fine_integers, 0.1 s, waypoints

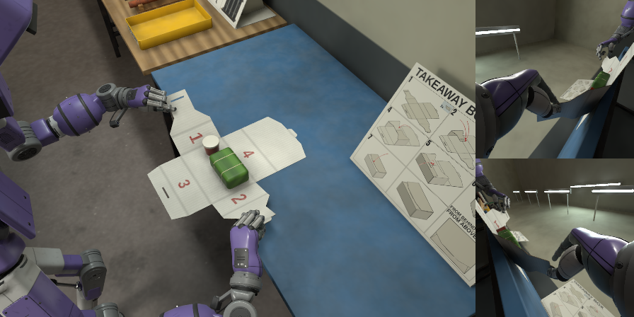R 564 -254 76, 75 56 -34, -3 55 83, 10, tips 14 29 125, 16 64 125, 6 44 75, -10 40 66. L 522 214 76, 80 -48 -36, -3 56 -83, 0, tips 15 -40 124, 17 -52 125, 6 -44 69, -10 -41 61. Base. Camera 353 -712 867, 24 62 -75, 90 -44 -7
56433,-25368,7553,4666,20520,11215,957,1442,2918,12451,1552,6383,12546,640,4367,7488,-994,4014,6648,52229,21372,7606,-5689,20194,-10551,0,1531,-3987,12419,1673,-5206,12530,632,-4375,6879,-994,-4055,6051,0,0,0

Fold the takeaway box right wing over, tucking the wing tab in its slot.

56691,-26051,8081,4731,20374,11355,1048,1542,2918,12451,1541,6416,12548,631,4402,7326,-996,3984,6593,52258,21353,7556,-5671,20260,-10477,0,1623,-4670,12204,1783,-4586,12317,633,-4377,6482,-994,-4155,5751,7,-4,0
